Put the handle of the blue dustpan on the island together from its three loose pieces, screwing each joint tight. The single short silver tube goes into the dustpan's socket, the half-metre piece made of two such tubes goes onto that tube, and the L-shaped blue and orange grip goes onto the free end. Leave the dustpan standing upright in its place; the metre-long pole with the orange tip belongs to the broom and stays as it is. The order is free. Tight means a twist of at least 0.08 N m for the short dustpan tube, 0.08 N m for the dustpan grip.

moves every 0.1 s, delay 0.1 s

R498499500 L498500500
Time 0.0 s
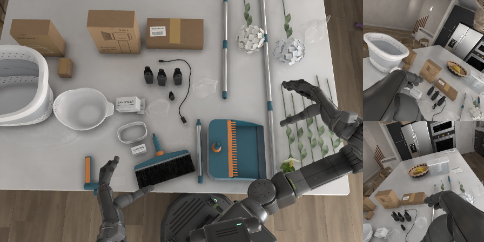C574 R578696318422561512518504598096t515488623i521606624m504606625r487607622l472604602e647736288 L473697270554550568579497439096t515512623i521394624m504394625r487393622l472396602e419728192

R496503502t500503501i500499500m500499500r500498500l500499501
R494510505498501500500t500511503i500494502m500497501r500495500l500497502e500506504
R489521510496501501500t500504501i500496501m500495500e501513506
R483532514495502501500t500510502i500491502r500495500l500496502e502519508
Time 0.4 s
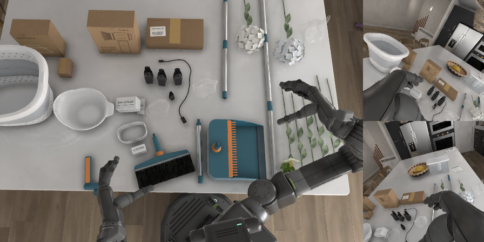C574 R576699320422561512519506598095t515494625i521603625m504604626r488603622l472602603e647737289 L473697270554550568579497439096t515512623i521394624m504394625r487393622l472396602e419728192

R478540518494503501500t500499500i500498500m500499500r500498500l500499501e499523514
R475544520493503501500t500500499i500502499m500497500r500498500l500498501e500520508
R473545520492503500500t500499499i500506498m500495500r500497500l500498501e500516506
R472544519491504499500t500502499i500504498m500496500r500496500l500497501e499510506
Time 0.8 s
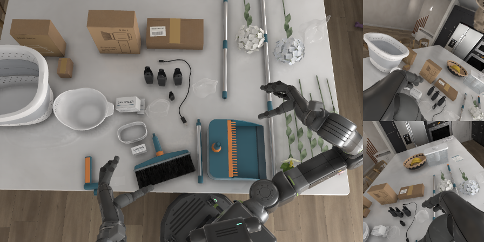C574 R567717328421560509522516596086t515496625i521594627m504600626r488600622l472599605e648746294 L473697270554550568579497439096t515512623i521394624m504394625r487393622l472396602e419728192

R469543518491505498500t500503500i500499498m500495500r500495500l500498501e496503509
R467543517491506497500t500505501i500506499m500499500r500498500e492498514
R468539515492507497500t500515501i500499500m500496500r500498500e486497522
R470534513492507496500t500503500i500501499m500496500r500497500l500498501
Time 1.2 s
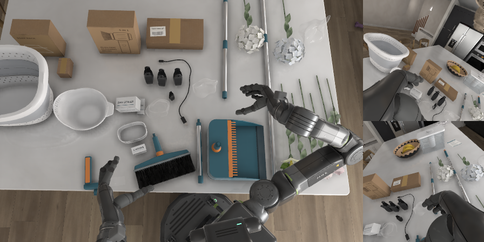C574 R555736335423563506530528591081t515500625i521598626m504596626r488595622l472596607e646748298 L473697270554550568579497439096t515512623i521394624m504394625r487393622l472396602e419728192

R472530510492507496500i500494499m500495500r500495500l500496502e466516547
R478525507494506496500t500497499m500496500e450538559
R483518504496505496500i500499498m500497500r500497500e447541553
R485512502497505496500i500506499m500499500e457523535
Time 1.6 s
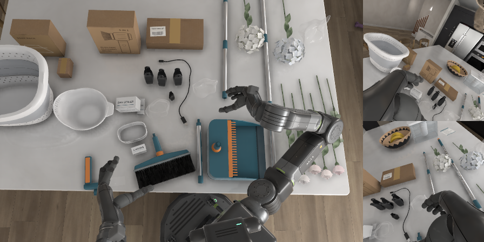C574 R545749339427568506540535585072t515504625i521592626m504590626r488591622l472592608e632755317 L473697270554550568579497439096t515512623i521394624m504394625r487393622l472396602e419728192

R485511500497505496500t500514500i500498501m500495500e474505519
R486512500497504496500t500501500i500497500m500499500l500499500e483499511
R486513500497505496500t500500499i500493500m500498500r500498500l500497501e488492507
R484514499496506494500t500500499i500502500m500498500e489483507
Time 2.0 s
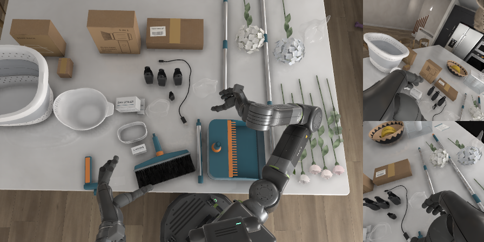C574 R539755340432572508547536580064t515510625i521590626m504587626r488589622l472591609e618761327 L473697270554550568579497439096t515512623i521394624m504394625r487393622l472396602e419728192

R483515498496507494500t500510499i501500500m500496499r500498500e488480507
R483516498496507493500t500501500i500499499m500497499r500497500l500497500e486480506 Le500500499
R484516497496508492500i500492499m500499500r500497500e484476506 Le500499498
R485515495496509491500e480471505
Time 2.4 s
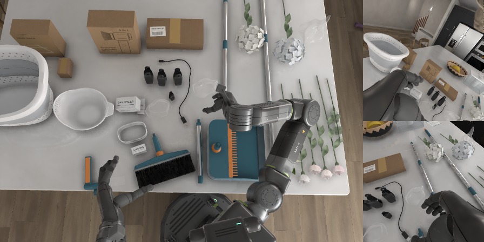C574 R532762340440579510559536573058t515513624i521589626m504584625r488586622l472587609e613753330 L473697270554550568579497439096t515512623i521394624m504394625r487393622l472396602e419728191

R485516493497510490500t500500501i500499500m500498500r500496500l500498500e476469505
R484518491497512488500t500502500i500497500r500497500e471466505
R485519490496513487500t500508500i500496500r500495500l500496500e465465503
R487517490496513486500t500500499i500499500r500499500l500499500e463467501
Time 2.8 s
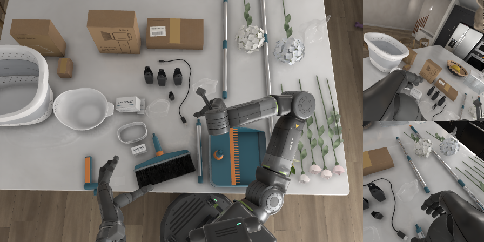C574 R526770337455588514575529560056t515512624i521584625m504582625r488582622l472585609e603740333 L473697270554550568579497439096t515512623i521394624m504394625r487393622l472396602e419728191

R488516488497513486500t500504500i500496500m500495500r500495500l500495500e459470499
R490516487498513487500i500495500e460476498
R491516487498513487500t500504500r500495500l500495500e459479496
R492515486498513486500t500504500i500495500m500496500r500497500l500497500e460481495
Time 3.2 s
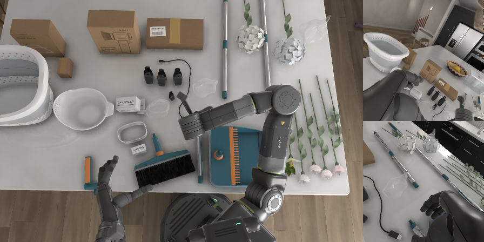C574 R522777333476596517589515542047t515516624i521579625m504578625r488577622l472579609e586727333 L473697270554550568579496439096t515512623i521394624m504394625r487393622l472396602e419728191

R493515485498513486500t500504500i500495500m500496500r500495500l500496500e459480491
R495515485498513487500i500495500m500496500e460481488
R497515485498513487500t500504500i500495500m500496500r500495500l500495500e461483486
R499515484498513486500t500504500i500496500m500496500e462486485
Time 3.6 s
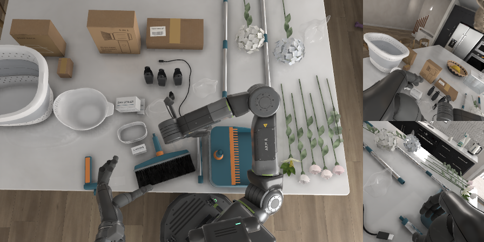C574 R520784327500599517597496524038t515520624i521573625m504574625r488572622l472575609e568719329 L472697270554550568579496439096t515512623i521394624m504394625r487393622l472396602e419728191

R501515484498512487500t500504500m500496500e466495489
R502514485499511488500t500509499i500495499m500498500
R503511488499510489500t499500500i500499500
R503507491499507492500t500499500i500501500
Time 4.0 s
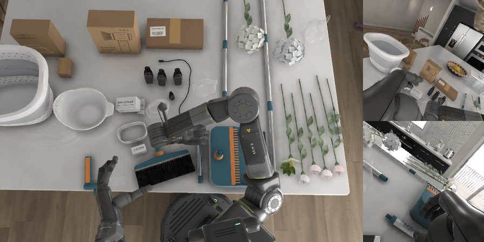C574 R521791320522597513597477506026t515527624i521568625m504570625r488570622l472572609e553717324 L472697270554550568579497439096t515512623i521394624m504394625r487393622l472396602e419728191

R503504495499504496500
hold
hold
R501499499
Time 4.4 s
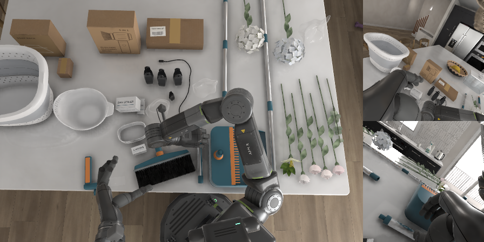C574 R522793319528595511596472501030t515524624i521570625m504570625r488570622l472572609e549719324 L472697270554550568579496439096t515512623i521394624m504394625r487393622l472396602e419728191

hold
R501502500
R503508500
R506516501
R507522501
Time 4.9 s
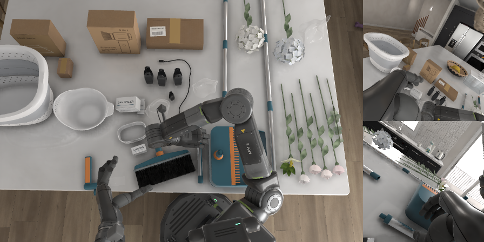C574 R522794319527596511596472502030t515524624i521570625m504570625r488570622l472572609e549720325 L472697270554550568579496439096t515512623i521394624m504394625r487393622l472396602e419728191

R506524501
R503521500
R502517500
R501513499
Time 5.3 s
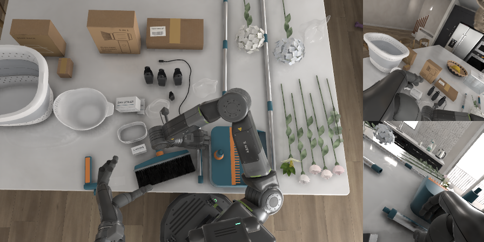C574 R524804319528596511596472502030t515524624i521570625m504569625r488570622l472572609e548725327 L472697270554550568579496439096t515512623i521394624m504394625r487393622l472396602e419728191

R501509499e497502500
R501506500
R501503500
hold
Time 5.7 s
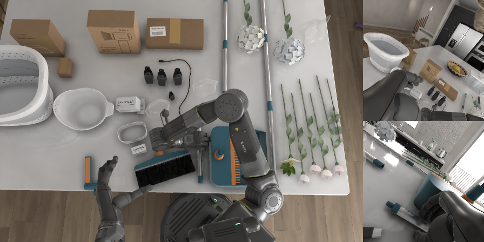C574 R524808319528596511596472502030t515525624i521570625m504569625r488570622l472572609e546727327 L472697270554550568579497439096t515512623i521394624m504394625r487393622l472396602e419728191

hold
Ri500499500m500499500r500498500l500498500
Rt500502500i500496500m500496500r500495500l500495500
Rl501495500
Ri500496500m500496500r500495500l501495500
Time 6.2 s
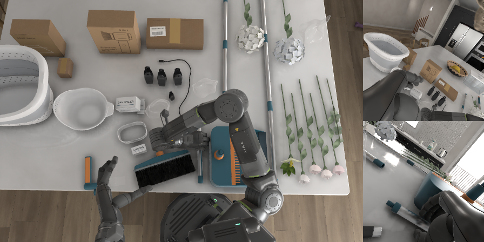C574 R524809319527596511596473502026t515526624i521567625m504567625r488567622l472569609e546727327 L472697270554550568579496439096t515512623i521394624m504394625r487393622l472396602e419728191

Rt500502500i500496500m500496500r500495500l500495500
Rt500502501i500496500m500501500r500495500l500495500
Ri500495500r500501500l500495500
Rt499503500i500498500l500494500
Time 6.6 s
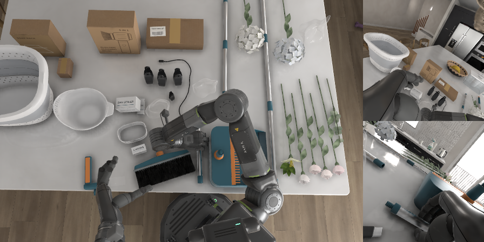C574 R524809319527596511596473502020t516528624i521563625m504564625r488562622l472563609e546727328 L472697270554550568579496439096t515512623i521394624m504394625r487393622l472396602e419728191

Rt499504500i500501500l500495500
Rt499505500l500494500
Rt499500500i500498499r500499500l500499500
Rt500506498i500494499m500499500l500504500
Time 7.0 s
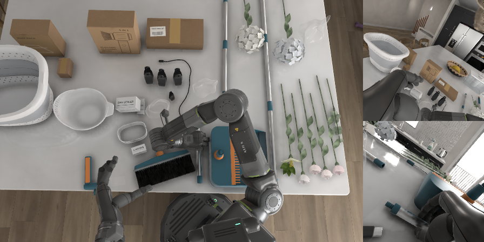C574 R524809319527596511596473502018t515531624i521563626m504567625r488564622l472556609e546727328 L472697270554550568579496439096t515512623i521394624m504394625r487393622l472396602e419728191

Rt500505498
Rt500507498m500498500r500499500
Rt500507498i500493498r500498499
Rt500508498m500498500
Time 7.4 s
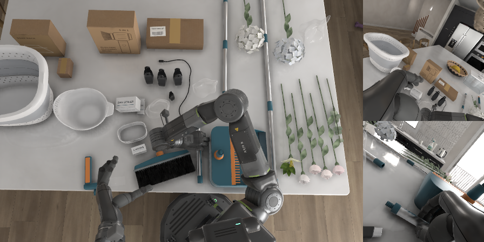C574 R524809319527596511596472502016t515533624i521562626m504565625r488563622l472560609e546727328 L472697270554550568579496439096t515512623i521394624m504394625r487393622l472396602e419728191

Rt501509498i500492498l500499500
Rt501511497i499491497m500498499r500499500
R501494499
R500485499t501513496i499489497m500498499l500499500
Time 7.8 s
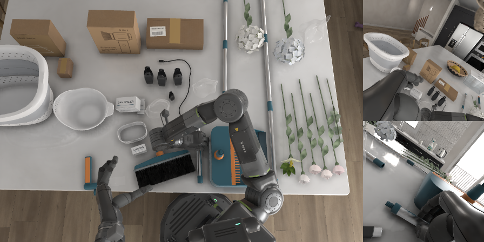C574 R524809319528596511596472501014t516533624i521562626m504564625r488563621l472560609e546727328 L472697270554550568579496439096t515512623i521394624m504394625r487393622l472396602e419728191

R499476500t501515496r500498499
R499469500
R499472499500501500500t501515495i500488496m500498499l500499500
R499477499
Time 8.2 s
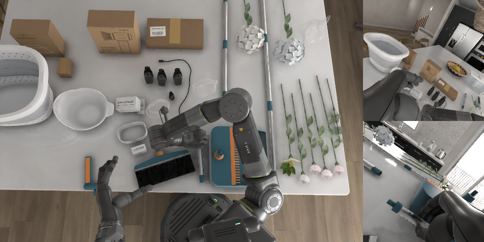C574 R523799319527596511596472501014t515534624i521562626m504563624r488562621l472559609e549723326 L472697270554550568579496439096t515512623i521394624m504394625r487393622l472396602e419728191

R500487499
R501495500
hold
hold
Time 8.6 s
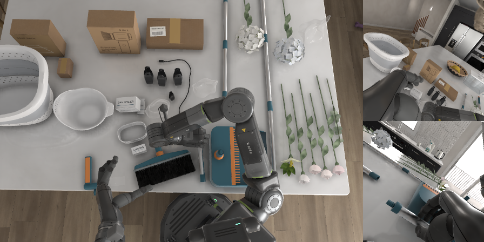C574 R523794319527596511596472501013t515534624i521562626m504563624r488562621l472558609e550720325 L472697270554550568579496439096t515512623i521394624m504394625r487393622l472396602e419728191

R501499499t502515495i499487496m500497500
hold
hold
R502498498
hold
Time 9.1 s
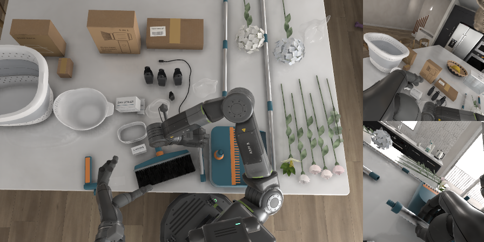C574 R523794319528596511596472501013t515534624i521562626m504563625r488561621l472558609e550720325 L472697270554550568579496439096t515512623i521394624m504394625r487393622l472396602e419728191

hold
Rt502512496i499488496m500498499
Rt502510497i499489496m500499499r500500501
R501501500
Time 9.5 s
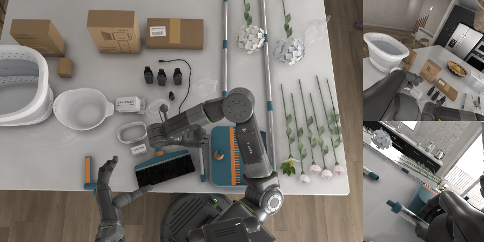C574 R523794319528596511596472501013t515534624i521562626m504563625r488561621l472558609e550720325 L472697270554550568579496439096t515512623i521394624m504394625r487393622l472396602e419728191

R501507499500499502500m500499500
R501513499500498504500r500499500
R501517499499497506500e503504503
R501520499499497507500
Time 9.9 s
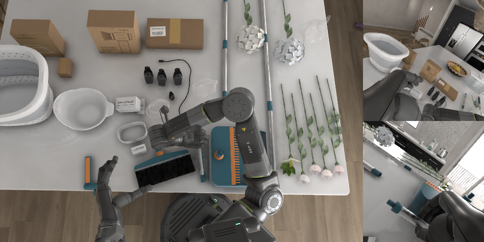C574 R523798319524597511597476503014t515533624i521561626m504563625r488561622l472558609e551721326 L472697270554550568579496439096t515512623i521394624m504394625r487393622l472396602e419728191

R501519499500497506500t502512497r500498499
R501516499500498505500t502511497
R501511499r500499500
R501508499i500491497
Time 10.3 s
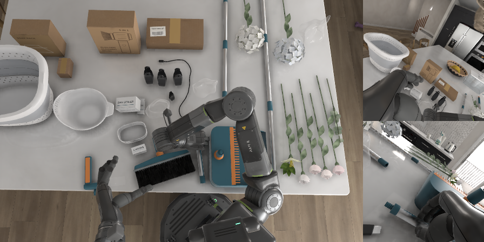C574 R523806319515598511598484506014t515533624i521560625m504563625r488560621l472558609e552724328 L472697270554550568579496439096t515512623i521394624m504394625r487393622l472396602e419728191

R501505499
R500503500t501507498i500495499r500499500
Rt500501500i499500500
R501502500t500499500i499501500m500501500r500500499l500501500
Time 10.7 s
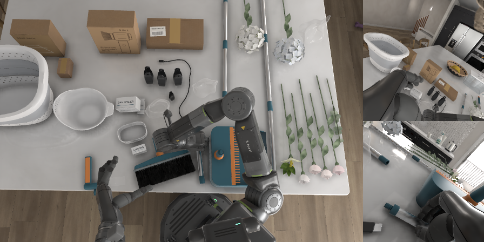C574 R523808319515598511598484506013t516533624i521560626m504563625r488561622l472558609e551725328 L472697270554550568579497439096t515512623i521394624m504394625r487393622l472396602e419728191

Rt500498500i500502500m500502500r500501499l500502500
Rt500497500i500502500m500503500r500502500l500503500
Rt500497500i500503500m500503500r500503500l500503500
Rt500494500i500506500m500505500r500506500l500508500
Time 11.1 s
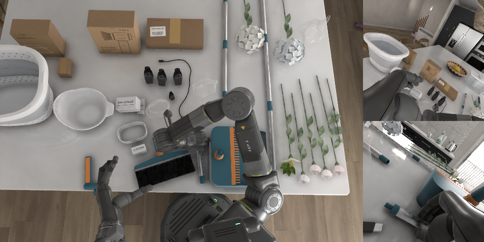C574 R523809319515598511598484506019t515530624i521563626m504565625r488563621l472560609e551725329 L472697270554550568579496439096t515512623i521394624m504394625r487393622l472396602e419728191

Rm500503500r500506500l500508500
Rt500497500i500503500r500504500l500508500
Rr500501500
R501499497
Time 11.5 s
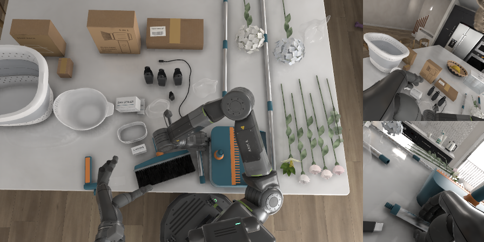C574 R523809319515598511599484506028t515525624i521568626m504568625r487569621l472570609e551725329 L472697270554550568579496439096t515512623i521394624m504394625r487393622l472396602e419728191

R501498490
R502499486
R502500488
R502501492m500500501
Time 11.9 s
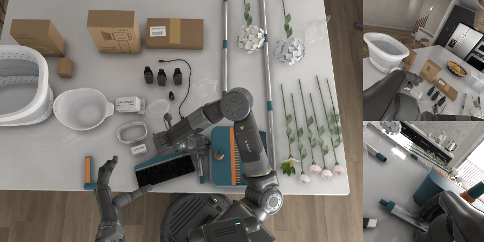C574 R523809315515598511598484506028t515525624i521568626m504568625r487569621l472571609e550725328 L472697270554550568579496439096t515512623i521394624m504394625r487393622l472396602e419728191

hold
Rm499500501
Rt499500500
Rm500500499
R501500499500499501500t499501500i500498500m500499499r500498500l500499500
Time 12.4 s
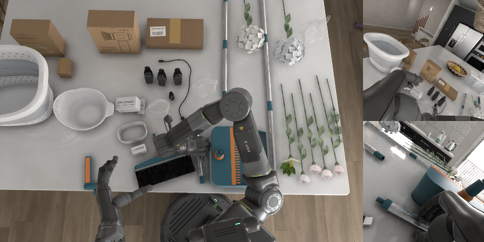C574 R523809314515598511599484506028t516525624i521568626m503568626r487569621l472571609e550725328 L472697270554550568579496439096t515512623i521394624m504394625r487393622l472396602e419728191

R502501499500497504500t499502500
R502501499499496506500m500499500
R502501499t498501500
Rt498500500
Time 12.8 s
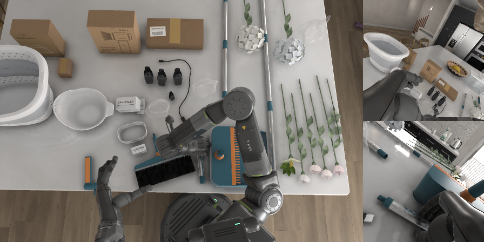C574 R523809314509599511599490510024t516527624i521566626m504567625r488567621l472570609e552725328 L472697270554550568579496439096t515512623i521394624m504394625r487393622l472396602e419728191

hold
Rt499504500i500494500m500496500r500496500l500495500
Rm500495500
Rt499504500i500493499r500496500l500494500
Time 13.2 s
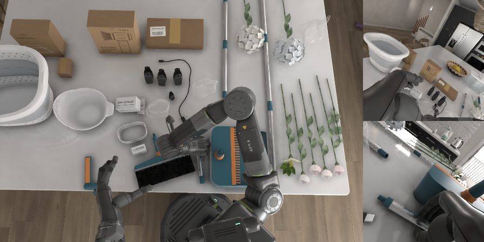C574 R523809314509599511599490510021t516528624i521564626m504565625r488565621l472567610e552725329 L472697270554550568579496439096t515512623i521394624m504394625r487393622l472396602e419728191

Rt499505500i500493499m500495500r500496500l500494500
Rt499500500i500499500m500495500r500496500l500494500
Rm500495500r500496500l500494500
Rt500508498i500496498m500499499r500494500
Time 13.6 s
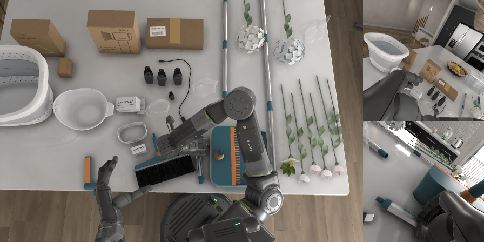C574 R523809314509599511599490510016t516529625i521560626m504560626r487561621l472560610e552725329 L472697270554550568579496439096t515512623i521394624m504394625r487393622l472396602e419728191

Rt501515495i500492497m500499498
Rt501522493i500490497m501497498r500498499
Rr501497499
Ri499490497
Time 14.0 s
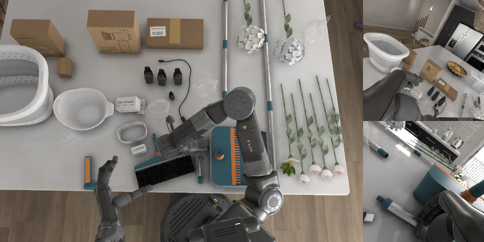C574 R523809314509599511599490510014t516531624i521560626m504560625r487559622l472557610e552725329 L472697270554550568579496439096t515512623i521394624m504394625r487393622l472396602e419728191

Rt501519494i499489496m500495498
Rr500496498
hold
hold
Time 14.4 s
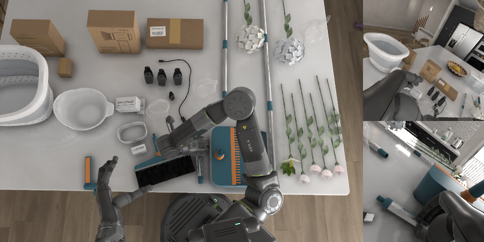C574 R523809314509599511599490510014t516531624i521559626m504560625r487559622l472557610e552725329 L472697270554550568579497439096t515512623i521394624m504394625r487393622l472396602e419728191

R501495499
R501489499
R500481500
R500476500e508485495
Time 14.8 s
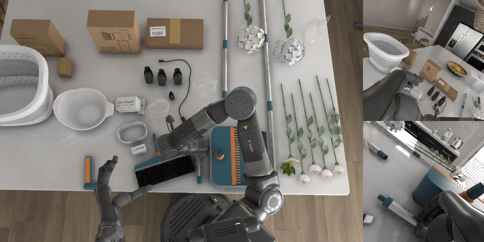C574 R523807313509599511599490510014t516531624i521560626m504560625r487559621l472557610e553724328 L472697270554550568579496439096t515512623i521394624m504394625r487393622l472396602e419728191

R500474499
R500475499
R500481499
R500487500
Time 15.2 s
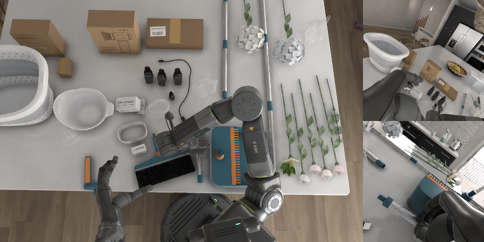C574 R523796313509599511599490510014t516531624i521560626m504560625r487559621l472557610e557717326 L472697270554550568579497439096t515512623i521394624m504394625r487393622l472396602e419728191

R500493500
hold
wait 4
R501499500
hold
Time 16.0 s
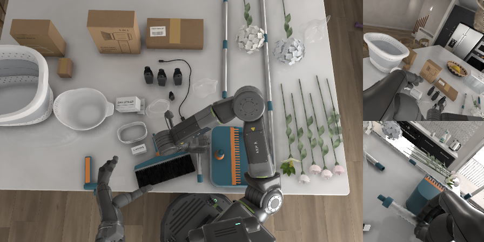C574 R523794314509599511599490510014t516531624i521560626m504560625r487559621l472557610e557717326 L472697270554550568579496439096t515512623i521394624m504394625r487393622l472396602e419728191

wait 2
R500492501501498501500
R499482502503495501500
R497468503504491501500t499519494m500496498e507480488
R496456504505488501500e509468478
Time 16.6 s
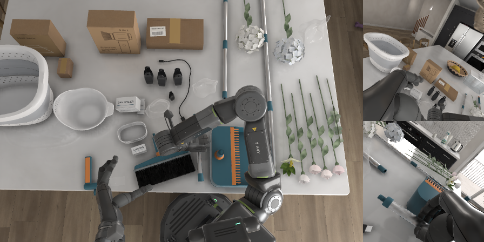C574 R522791315508599513599490513014t516531624i521560626m504560625r487559621l472557610e558715325 L472697270554550568579496439096t515512623i521394624m504394625r487393622l472396602e419728191

R495448506507486501500e513465474
R495445506508485501500e517465471
R495445507507484502500e521471474
R496445507507483503500e524479480
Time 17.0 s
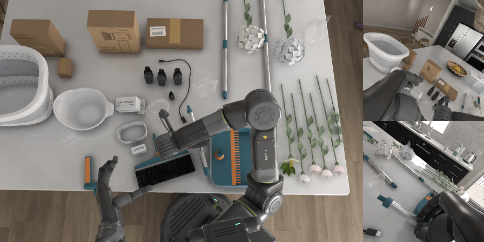C574 R520770317503597523594490532014t516531624i521560626m504560625r487559621l472557610e564701314 L472697270554550568579497439096t515512623i521394624m504394625r487393622l472396602e419728191

R497447506507482503500e525485485
R497449506508483504500e526487485
R497451506508483505500e527490487
R498453506507483505500e527494491
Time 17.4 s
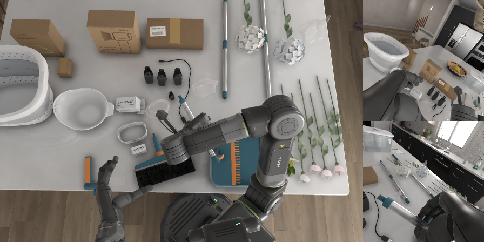C574 R517747321491594532583490554014t516531624i521560626m504560625r487559621l472557610e575693307 L473697270554550568579497439096t515512623i521394624m504394625r487393622l472396602e419728191

R499454505506483505500e527498494
R499457505506483505500e525501497
R499459505506482506500e524505502
R499461504506483506500e523508506
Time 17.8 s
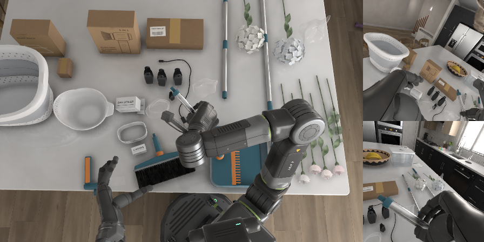C574 R516728323475590536568489573014t516531624i521560626m504560625r487559621l472557610e586692304 L473697270554550568579497439096t515512623i521394624m504394625r487393622l472396602e419728191

R500463504505483507500e522510506
R501465504504483507500e523511505
R501467503504483507500e521513507
R501469503504483508500e516517513
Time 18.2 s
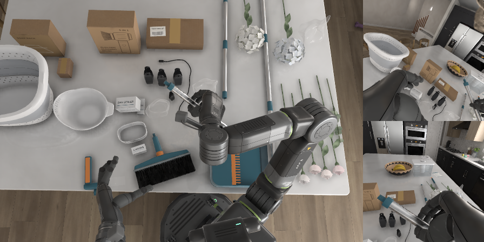C574 R515711325457584534548489587014t516531624i521560626m504560625r487559621l472557610e596696306 L473697270554550568579497439096t515512623i521394624m504394625r487393622l472396602e419728191

R501472503503483508500e513519517
R501474503502483508500e510521518
R501476502502482508500e508521517
R502477502501482508500e508521516 L500500500t500499500r500501500l500501500
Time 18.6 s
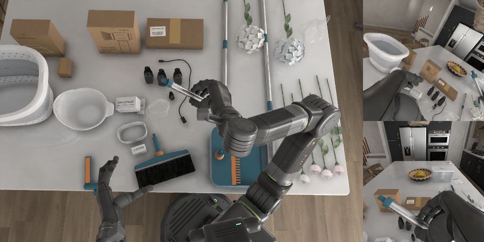C574 R515699326441577524526489596014t516531624i521560626m504560625r487559621l472557610e601704312 L473697270554550568579497439096t515512623i521394624m504394625r487393622l472396602e419728191

R503479501501483508500e508520514 L502501502501502501500i500501500m500501500
R503482500500483508500e505521514 L505505505503504502500t500498501i500502501m500503500r500503500l500501501
R503484500500483509500e506520512 L508511511505507504500t500495502i500502501m500502500r500503500l500501501
R503485500499483509500 L511516516507510506500i500506501m500502500l500501501
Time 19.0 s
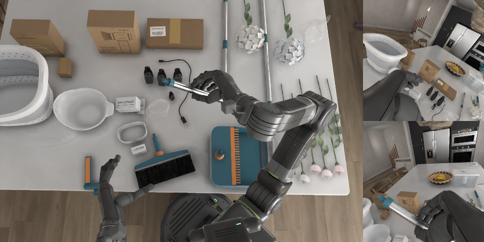C574 R516690326428569508501490599014t516531624i521560626m504560625r487559621l472557610e604712319 L474698271556549567577499437096t515511623i521396625m504395625r487395622l472397602e419730192

R503487500499483508500 L514519518509512507500t500497501i500504501m500501500r500504500l500503502
R504489499498482508500 L516520518510513507500t500492502i500504501m500502500r500505500l500505502
R504492498497482508500 L516521518510514507500t500500499i500495499m500502500r500502500l500501501
R504493498497483508500 L516521519510514507500t500496499i500499498m500507500r500505500l500503501
